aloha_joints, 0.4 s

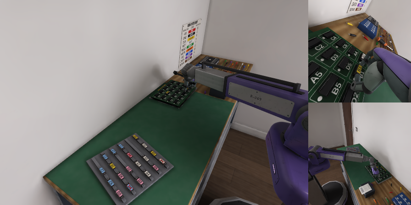R joints 38 81 187 -35 -63 76, 576 -527 23, 8 -3 -100, -19 -98 1, 10, tips 18 25 105, 18 69 105, 7 32 70, -8 29 64, -18 31 57. Torso joints 674. Base. Camera 393 607 654, 30 -78 -55, -93 -37 2
[0.669, 1.419, 0.187, -0.616, -1.100, 1.318, 0.11, 0.018, 0.025, 0.105, 0.018, 0.069, 0.105, 0.007, 0.032, 0.070, -0.008, 0.029, 0.064, -0.018, 0.031, 0.057, 0.674, 0.000, 0.000, 0.000]

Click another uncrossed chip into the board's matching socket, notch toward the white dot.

[0.669, 1.397, 0.190, -0.621, -1.083, 1.331, 0.00, 0.018, 0.039, 0.099, 0.020, 0.054, 0.098, 0.007, 0.032, 0.070, -0.008, 0.029, 0.064, -0.017, 0.031, 0.057, 0.673, 0.000, 0.000, 0.000]
